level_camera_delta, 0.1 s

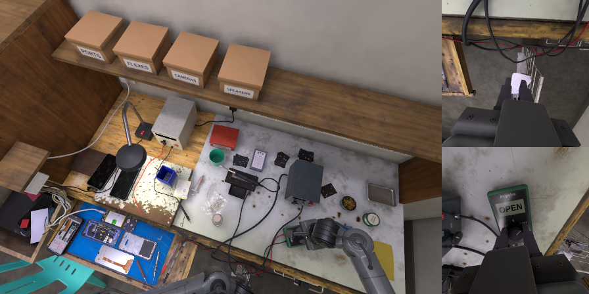R 319 899 23, 0 100 0, 17 0 -99, 31. L 50 908 -144, -1 100 -1, 90 0 -44, 19. Base. Head -6 66. Camera 1749, 0 91 41, 100 0 0

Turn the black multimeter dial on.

R500502500500506500515 L499500500 B500500500 E501500
